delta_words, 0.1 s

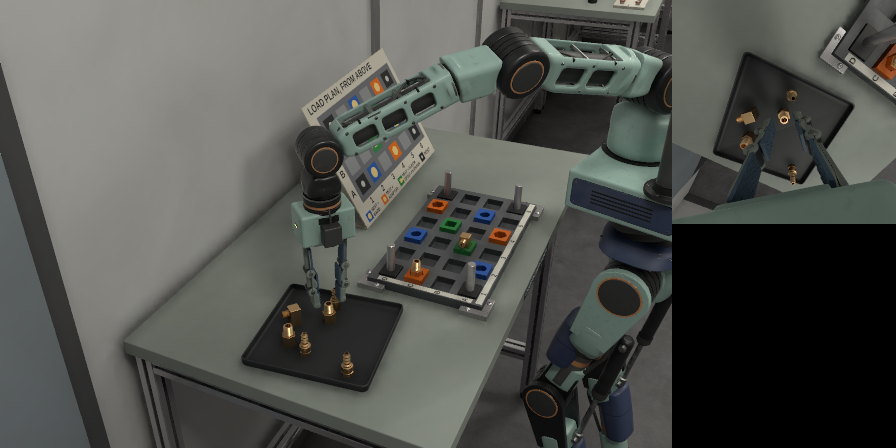R -44 798 1060, 1 100 0, 94 -1 34, 34. Base. Camera 871, -2 53 85, 100 4 0

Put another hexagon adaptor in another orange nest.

R left 1 down 19 away 1 cw 1 B500500500
